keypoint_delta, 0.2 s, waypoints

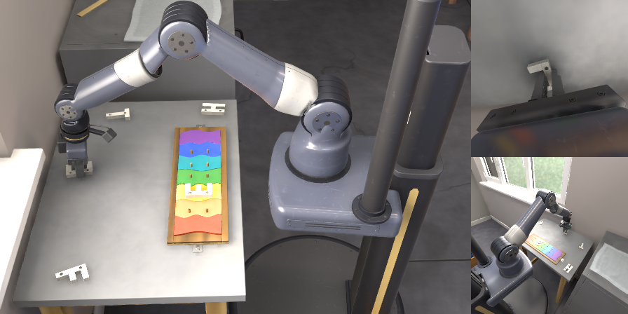R -407 1055 1022, -11 99 -2, 21 0 -98, 12. Base. Camera 1921, 0 70 71, 100 0 0

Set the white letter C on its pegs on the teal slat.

R500490500502500489498500511 B500500500
